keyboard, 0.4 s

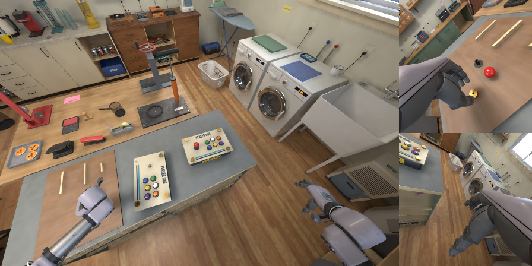R 459 661 81, 0 100 0, 20 0 98, 96, tips 15 -12 123, 26 105 124, 5 106 125, -16 106 122, -40 102 103. L -534 783 65, 0 100 1, 97 0 25, 33, tips 15 -23 125, 23 -71 126, 5 -71 125, -11 -40 66, -27 -38 60. Base. Head 11 57. Camera 855, 0 84 54, 100 0 0

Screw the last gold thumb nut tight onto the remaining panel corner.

L> a2 f7 s3 q2 x1
